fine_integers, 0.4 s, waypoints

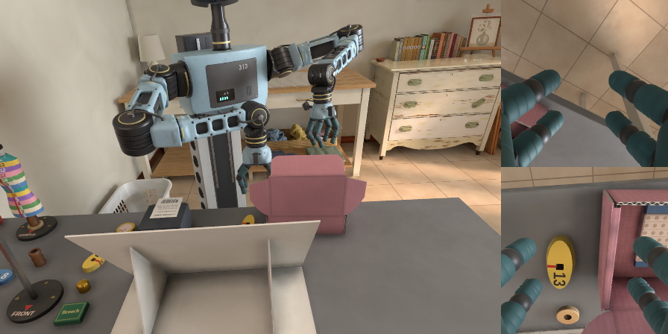R 392 -93 865, 7 -3 -100, 59 81 1, 71, tips 18 -43 131, 19 44 131, -19 44 131, -19 -44 131. L 358 200 920, 11 0 -99, 0 100 0, 35, tips 18 25 131, 19 -26 131, -19 -25 131, -19 26 131. Base. Camera 1027 -490 1332, -76 45 -47, 53 84 -6
39171,-9334,86471,9486,29189,-170,7108,1833,-4345,13081,1857,4383,13116,-1857,4368,13109,-1857,-4371,13092,35761,19986,92033,64,30288,-34,3482,1826,2546,13126,1857,-2556,13110,-1857,-2527,13131,-1857,2557,13116,0,0,0

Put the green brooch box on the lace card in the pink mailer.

34653,-25025,87662,9139,29736,-126,7061,1834,-4332,13083,1857,4403,13105,-1857,4358,13105,-1857,-4412,13081,35759,19947,92044,63,30284,5,3488,1830,2563,13130,1857,-2555,13144,-1857,-2535,13064,-1857,2590,13123,-2,24,-1
